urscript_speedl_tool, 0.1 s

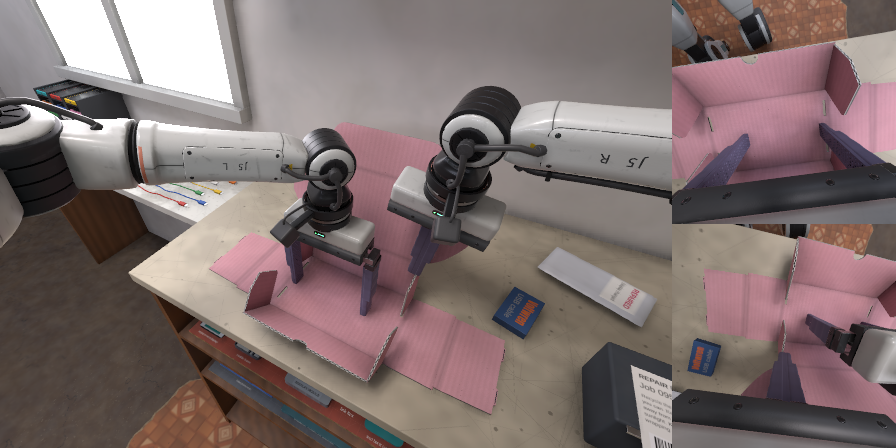R 130 382 353, -4 98 21, -87 -13 48, 0. L -10 455 360, 0 100 1, -87 0 49, 127. Base. Camera 470, 0 64 76, 100 0 0

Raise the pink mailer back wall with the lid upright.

speedl(in_tool([0.047, -0.004, 0.011, 0.00, -0.19, -0.03]), a=5) # right
rq_move(254) # right
speedl(in_tool([0.000, 0.000, 0.000, 0.00, 0.00, 0.00]), a=5) # left
rq_move(0) # left
set_base([0.000, 0.000, 0.00])
